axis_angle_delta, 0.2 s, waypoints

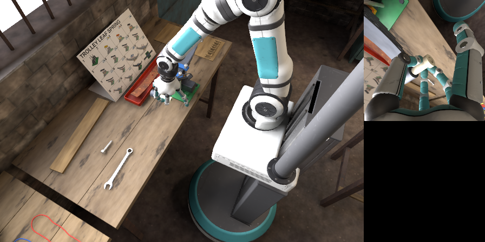R 459 11 1043, 9 0 -100, 12 99 1, 16, tips 0 -18 146, 89 -29 145, 8 12 146, -10 14 146, -89 -29 145. Base. Camera 94 580 1923, 24 -47 -85, -89 -45 0

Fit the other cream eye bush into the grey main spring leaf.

position: 0.4 0.0 0.0; rotation: -0.04 -0.96 0.29 0.1; gripper: 0.1; thumb: -0.2 1.8 -1.0; index: 0.1 0.0 0.0; middle: 0.7 -0.8 -0.2; ring: 0.0 -1.5 -0.7; little: -0.1 0.0 0.0
base: 0.0 0.0 0.0
